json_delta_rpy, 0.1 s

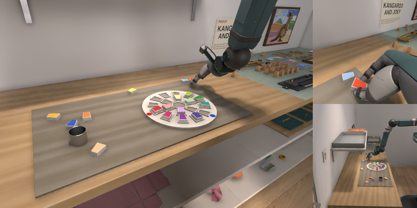R 676 -168 36, 56 32 -76, 52 -85 2, 7, tips 15 31 125, 16 61 126, 6 44 67. Base. Camera 134 352 318, 74 -46 -48, -51 -86 4

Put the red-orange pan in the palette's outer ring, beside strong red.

{"arm": {"position": {"x": -5.3, "y": 15.1, "z": 5.7}, "rotation": {"roll": -0.5, "pitch": 0.3, "yaw": 1.6}, "grip": 0.00}}
